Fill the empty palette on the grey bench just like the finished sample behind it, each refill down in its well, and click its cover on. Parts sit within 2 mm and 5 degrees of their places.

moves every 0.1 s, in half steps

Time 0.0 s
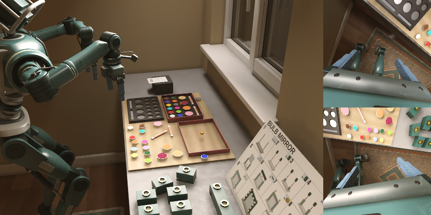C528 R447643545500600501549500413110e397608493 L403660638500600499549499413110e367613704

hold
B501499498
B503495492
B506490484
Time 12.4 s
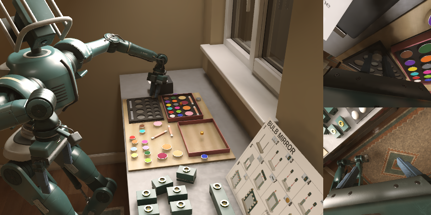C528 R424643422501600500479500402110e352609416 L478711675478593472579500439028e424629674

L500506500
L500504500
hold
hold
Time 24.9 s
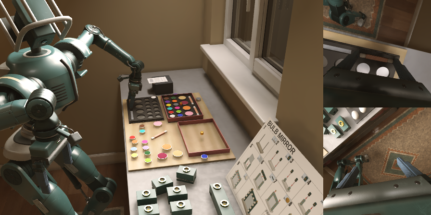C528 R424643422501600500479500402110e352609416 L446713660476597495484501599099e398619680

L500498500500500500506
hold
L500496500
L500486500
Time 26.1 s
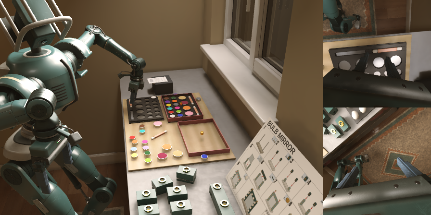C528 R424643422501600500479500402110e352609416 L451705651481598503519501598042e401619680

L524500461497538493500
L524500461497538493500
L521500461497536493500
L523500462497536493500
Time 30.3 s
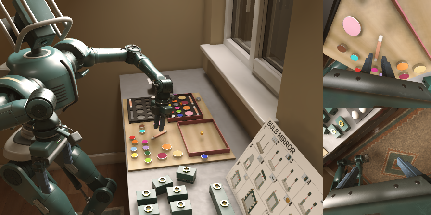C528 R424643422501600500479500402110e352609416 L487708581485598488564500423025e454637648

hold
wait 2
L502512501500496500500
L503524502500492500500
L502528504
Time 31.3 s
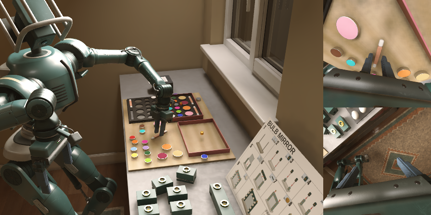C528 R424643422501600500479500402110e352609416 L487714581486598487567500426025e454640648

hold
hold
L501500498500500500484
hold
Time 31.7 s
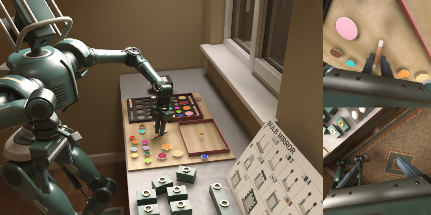C528 R424643422501600500479500402110e352609416 L487715581486598487567500426021e454640648

L500500500
hold
hold
L500500500500500500497
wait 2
L500488500
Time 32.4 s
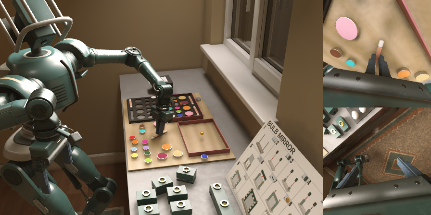C528 R424643422501600500479500402110e352609416 L487714581486598488567500426011e454640648

L500476500
L500472500
L498474503500498500500
L487476516500488500500
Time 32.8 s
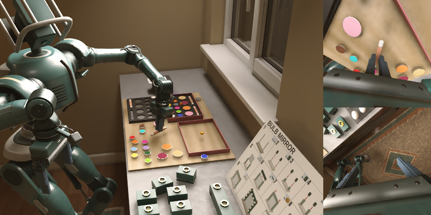C528 R424643422500600500479500402110e352609416 L487708582486598487568500427011e454638649

L476478529500480500500
L463482545500472500500
L456488555500466500500
L452494562500464500500
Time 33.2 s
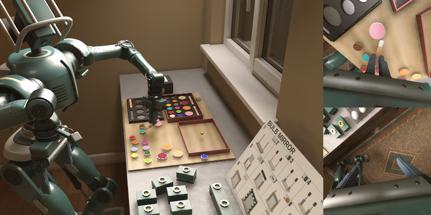C528 R424643422501600500479500402110e352609416 L478705592490598484583500444011e444635660

L452498562500466500500
L451500563500466500500
L451500563500466500500
L451500563500464500500
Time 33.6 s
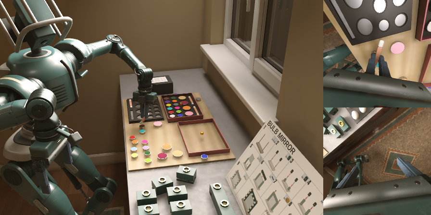C528 R424643422501600500479500402110e352609416 L469705605494598482594499465011e428630672

L452500562499466502500
L452502562501466503500
L452502562502466501500
L455500557500466500500
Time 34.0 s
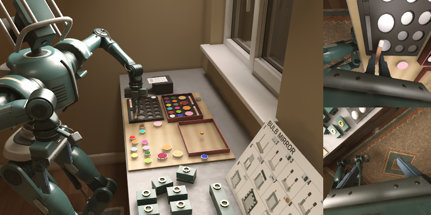C528 R424643422501600500479500402110e352609416 L458705618498598481600500491011e410623678

L461500551500466500500
L468500541502470501500
L476500532500478500500
L486508517500488500500
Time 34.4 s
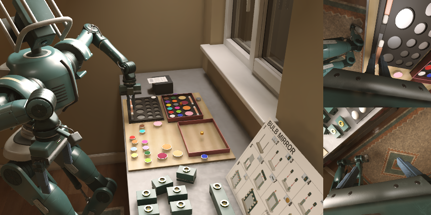C528 R424643422501600500479500402110e352609416 L451705628503598481599500513011e397617680

L496516507
L500514500
L503508499
hold
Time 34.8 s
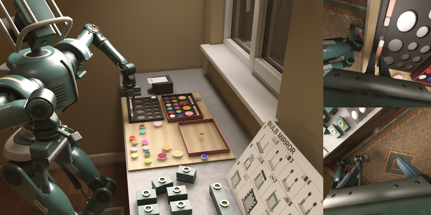C528 R424643422501600500479500402110e352609416 L451708629503598481599500515011e398617680

L500500500
hold
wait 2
L499508504506498502500
L498514506513498502500
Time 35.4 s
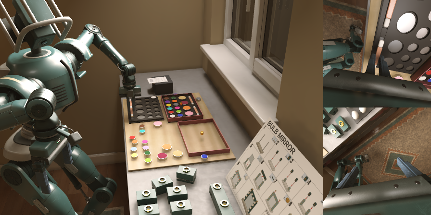C528 R424643422501600500479500402110e352609416 L451709629502599485599500516011e398618680

L499516504512500501500
L500514500
L501510498502500501500
L501504496
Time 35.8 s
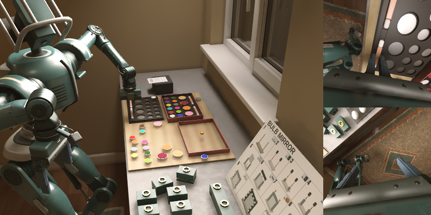C528 R424643422501600500479500402110e352609416 L451711629502599489599500515011e402619680

L501502496497500501500
L501504498494500498500
L499506502489500498500
L499506502489500498500
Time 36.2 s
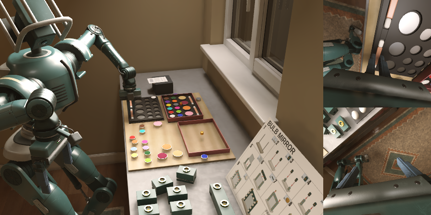C528 R424643422501600500479500402110e352609416 L451712629503599484599500515011e401619680

hold
hold
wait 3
L500498500500500500507
hold
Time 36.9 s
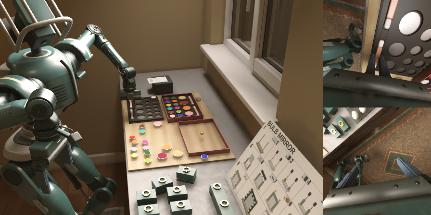C528 R424643422501600500479500402110e352609416 L451713629503598482599500515011e400618680

L500498500
L500496500
L500486500
L504474498500500500521
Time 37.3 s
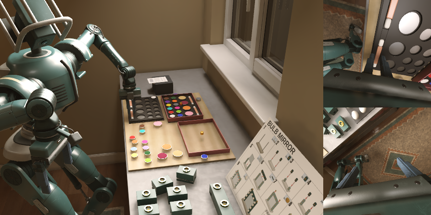C528 R424643422501600500479500402110e352609416 L451711629503598482599500515018e399618680

L517468482497498501500
L534470463496498499500
L551480440494496498500
L566488426493496500500
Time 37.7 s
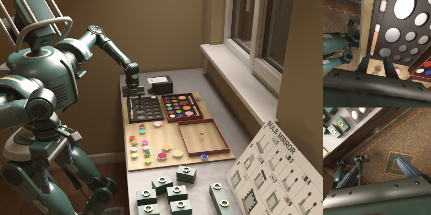C528 R424643422501600500479500402110e352609416 L458705621504598479599500517039e405621679

L572494420493496500500
L572498420492496497500
L572500420492496497500e590528466
Re499492502 L574500422492496497500
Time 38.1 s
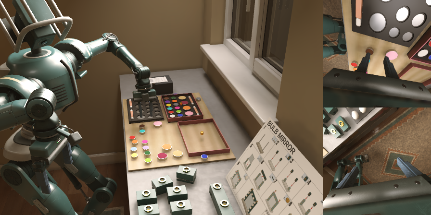C528 R424643422501600500479500402110e352609416 L473704603505596473598501520039e424629673

L574498422492496497500
L569500421492496497500
L572500420492496497500
L572500420492496497500
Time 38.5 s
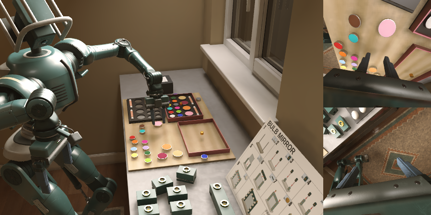C528 R424643422500600500479500402110e352608416 L487704588507595469597500523039e442634662

L572500420492496497500
L572498420492496497500
L574498422492496497500
L572500423492496497500
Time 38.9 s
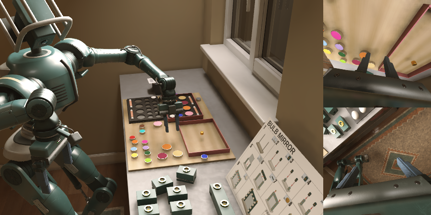C528 R424643422501600500479500402110e352608416 L505704568509592463597501526039e455639647

L572500420493496496500
L572500420493496496500
L572500420491496496500
L572500423491496496500
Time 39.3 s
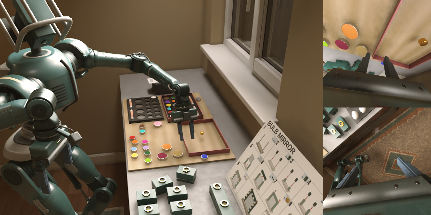C528 R424643422501600500479500402110e352608416 L519703552512590459596501528039e464642628

L566500429493496496500
L560498434493496496500
L549500448495496497500
L537500462495498497500
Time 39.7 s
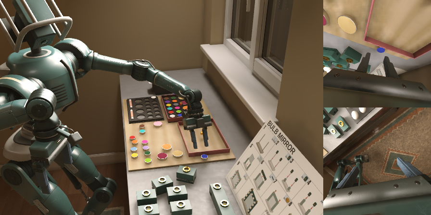C528 R424643422501600500479500402110e352608416 L534703536515587454595501531039e468644608

L522506481497498498500
L508514496
L502514501
L499510502
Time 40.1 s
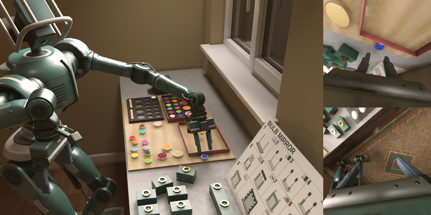C528 R424643422500600500479500402110e352608416 L537705533516587453595500532039e468645602

hold
hold
L502500501
hold
hold
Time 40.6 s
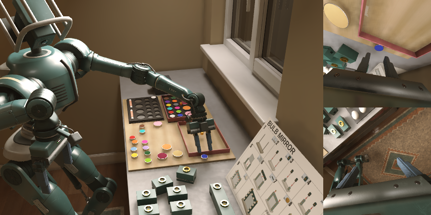C528 R424643422501600500479500402110e352608416 L537706533516587453595500532039e468645602

L499514504
L500528507
L499534504
L500530500
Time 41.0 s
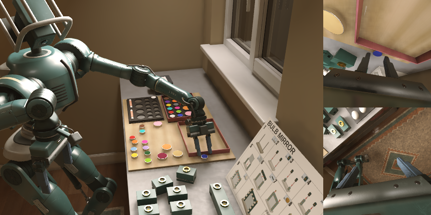C528 R424643422501600500479500402110e352608416 L537712534516587453595500532039e467647601

L500522500
L500512500
L500504500
hold
L500500500500500500487
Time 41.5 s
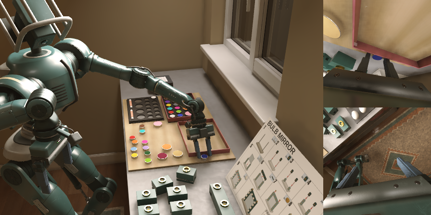C528 R424643422501600500479500402110e352608416 L536714534516587453595500532039e466649600

hold
hold
hold
hold
hold
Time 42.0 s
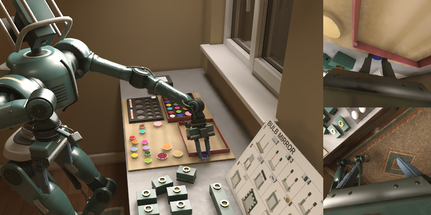C528 R424643422501600500479500402110e352608416 L536714534516587453595500532028e466649600

L500484500500500500497
L500468500
L502462501
L497466505500502500500
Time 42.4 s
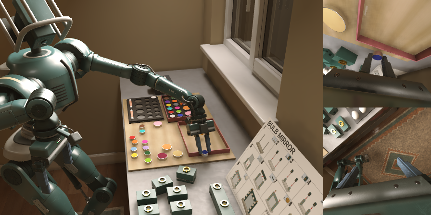C528 R424643422501600500479500402110e352608416 L536708534516587453595500532028e467646602

L487474527500506500500
L475482553500510500500
L462490576500516500500
L453496589499520502500
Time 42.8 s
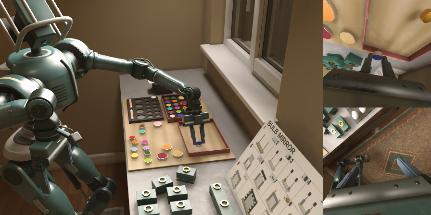C528 R424643422500600500479500402110e352608416 L531704545513587452597499525028e466645617

L450498597499520502500e472494601
L449500598500520500500
L450500597500520500500
L450502597499520502500
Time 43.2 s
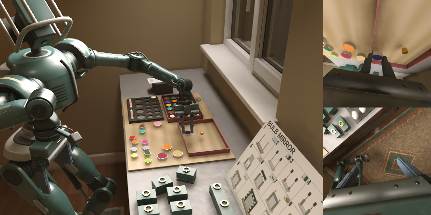C528 R424643422501600500479501402110e352609416 L519704569505587450600499508028e459644639

L452500595499520502500
L450500597501520503500
L452500598502520501500
L452500598500520500500
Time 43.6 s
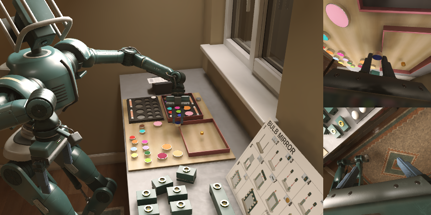C528 R424643422501600500479500402110e352609416 L509704590497587450600499493028e448642654

L450500597499520502500
L452500595499518502500
L452500595499518502500
L450500597500520500500
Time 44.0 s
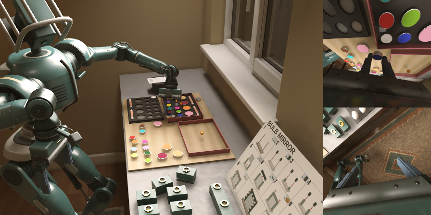C528 R424643422501600500479500402110e352609416 L498704612490586451598500479028e437638665

L451500599500520500500
L452500595502520501500
L453500596501520503500
L452500598499520502500
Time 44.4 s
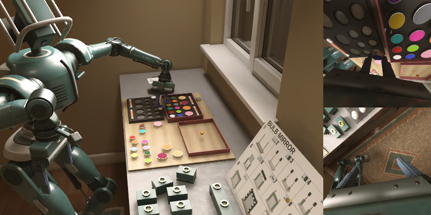C528 R424643422501600500479500402110e352609416 L487704633482586453594500465028e428634671

L452500598500520500500
L450500597500518500500
L450500597500518500500
L453500596500520500500
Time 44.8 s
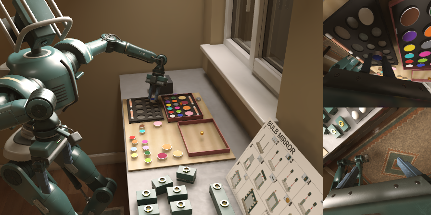C528 R424643422501600500479500402110e352609416 L478704653477587456588500453028e420630675

L458500589500520500500
L461502580502520501500
L468502563502516501500
L476502547500512500500
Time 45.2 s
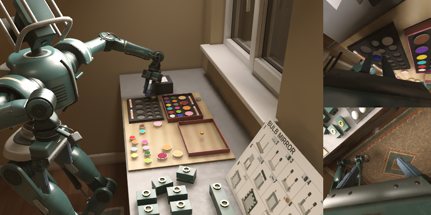C528 R424643422501600500479500402110e352609416 L469704671470587460580500441028e418628676

L487508527
L496516509
L500514500
L501508498
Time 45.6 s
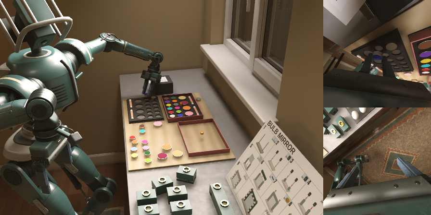C528 R424643422501600500479500402110e352609416 L468707674470587460579500439028e418629676

hold
L500502500
hold
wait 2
L500508500
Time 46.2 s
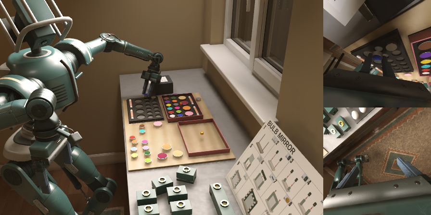C528 R424643422501600500479500402110e352609416 L468707674470587460579500439028e418629676

L498516499
L498516499
L500514500
L500512500
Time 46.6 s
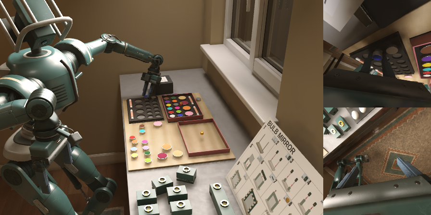C528 R424643422501600500479500402110e352609416 L467710674470587460579500439028e419630675

L500510500
L500508500
L500508500
hold
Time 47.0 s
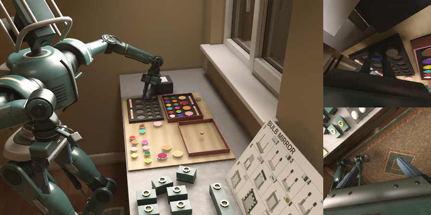C528 R424643422501600500479500402110e352609416 L467712673470587460579500439028e420631675

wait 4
L501498503
hold
hold
L501498503500500500509
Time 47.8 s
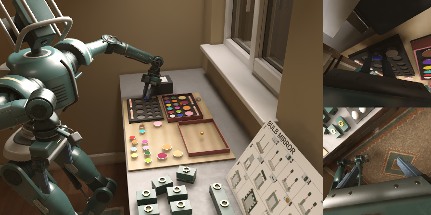C528 R424643422501600500479500402110e352609416 L467712673470587460579500439028e420631675

hold
hold
L500494500
L500480500
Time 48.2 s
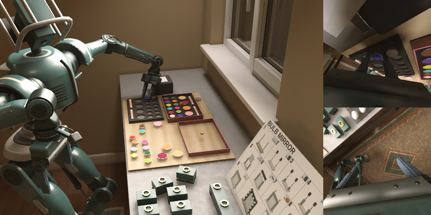C528 R424643422500600500479500402110e352609416 L467711674470587460579500439037e420631675

L501468496502502501520
L505470477504502498500
L514480454509500494500
L518488433513500492500
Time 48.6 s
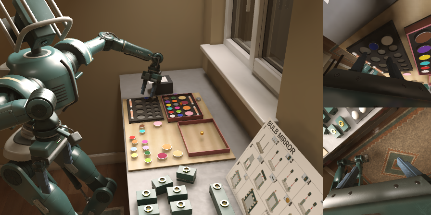C528 R424643422501600500479500402110e352609416 L469706667472589465579500439057e417627676

L522494416515500488500
L524498410515500488500
L525500408513500487500
L525502408513500487500
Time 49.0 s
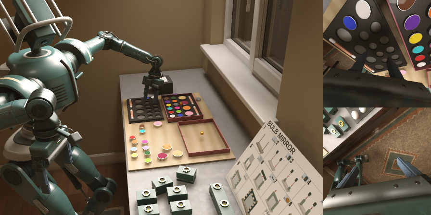C528 R424643422500600500479500402110e352609416 L474705647481595475579500439057e416626677

L525502411515500488500
L525502411515500488500e535518487
L524502413515498488500e540518483
L524500410515498488500e549520477
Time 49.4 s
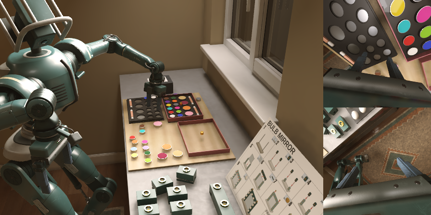C528 R424643422501600500479500402110e352608416 L480705627489598486579500439057e423630674

L522502412514500490500e552526472
L522500419513500487500
L520502429513500487500
L519500443511500491500
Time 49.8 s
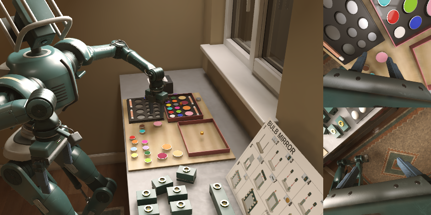C528 R424643422500600500479500402110e352608416 L484706610498600497579500439057e434636667

L513500458509500494500
L505508477505500496500
L500516493
L500514500
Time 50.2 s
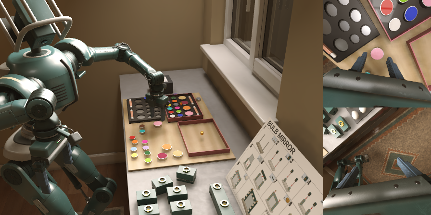C528 R424643422501600500479500402110e352608416 L485708605500600500579500439057e439639663

L502508501
hold
hold
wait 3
L498512499
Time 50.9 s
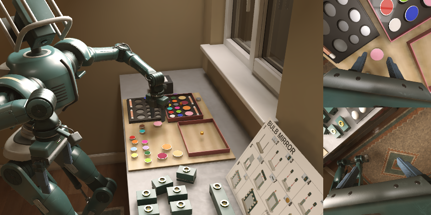C528 R424643422501600500479500402110e352608416 L486708605500600500579500439057e439639663

L497524501
L497528501
L498526499
L501518498
